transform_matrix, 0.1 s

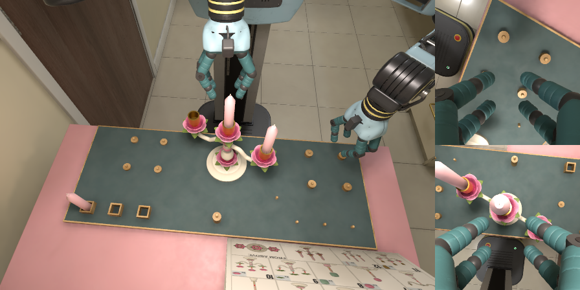R 427 -24 291, 32 4 -95, 11 -99 0, 38, tips 18 -27 132, 19 27 131, -19 27 131, -19 -27 131. L 445 276 142, 0 0 -100, 90 45 0, 26, tips 19 21 131, 19 -21 131, -19 -21 131, -19 21 131. Base. Camera 783 -6 696, -48 -5 -87, -9 100 -1
right matrix: 0.941 0.112 0.318 0.427 0.106 -0.994 0.036 -0.024 0.320 0.000 -0.947 0.291; gripper: 0.038; thumb: 0.018 -0.027 0.132; index: 0.019 0.027 0.131; middle: -0.019 0.027 0.131; ring: -0.019 -0.027 0.131
left matrix: -0.445 0.895 0.000 0.445 0.895 0.445 -0.001 0.276 -0.001 0.000 -1.000 0.142; gripper: 0.026; thumb: 0.019 0.021 0.131; index: 0.019 -0.021 0.131; middle: -0.019 -0.021 0.131; ring: -0.019 0.021 0.131
base: 0.000 0.000 0.000

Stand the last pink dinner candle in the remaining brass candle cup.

right matrix: 0.924 0.240 0.298 0.420 0.228 -0.971 0.077 -0.077 0.308 -0.003 -0.951 0.275; gripper: 0.037; index: 0.019 0.026 0.131
left matrix: -0.445 0.896 0.000 0.446 0.896 0.445 0.001 0.275 0.001 0.001 -1.000 0.143; middle: -0.019 -0.022 0.131
